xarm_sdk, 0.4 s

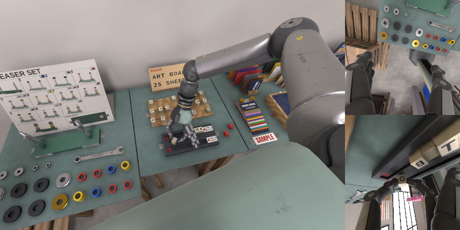R 399 -162 864, -42 41 -81, -76 -64 7, 14, tips 0 -17 145, 23 98 133, 0 15 147, -23 103 129. L 347 444 1177, 0 0 -100, 0 -100 0, 126, tips 0 76 145, 23 -74 147, 0 -74 147, -23 -74 147. Base. Head -23 56. Camera 120 -27 1510, 51 -22 -83, -39 -92 0
right.set_servo_cartesian([398.5, -162.3, 864.2, 175.1, 35.5, -52.8])
right.set_gripper_position(96)
right.move_thumb(0.0, -17.1, 145.2)
right.move_index(23.0, 98.3, 132.9)
right.move_middle(0.0, 14.8, 146.6)
right.move_ring(-23.0, 103.0, 128.8)
left.set_servo_cartesian([347.5, 444.1, 1176.8, 179.9, 0.2, -0.1])
left.set_gripper_position(850)
left.move_thumb(0.0, 75.7, 144.9)
left.move_index(23.0, -74.1, 146.5)
left.move_middle(0.0, -74.1, 146.5)
left.move_ring(-23.0, -74.1, 146.5)
base.move(0.0, 0.0, 0.0)
head.move(-23.1, 56.0)

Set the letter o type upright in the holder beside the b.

right.set_servo_cartesian([399.4, -161.9, 883.2, 175.1, 34.4, -51.8])
right.set_gripper_position(1)
right.move_thumb(0.0, -7.1, 140.2)
right.move_index(23.0, 90.0, 139.0)
right.move_middle(0.0, -0.8, 140.4)
right.move_ring(-23.0, 90.7, 139.1)
left.set_servo_cartesian([347.5, 444.1, 1176.8, 179.9, 0.1, -0.1])
base.move(-0.1, -0.1, 0.0)
head.move(-22.9, 56.0)
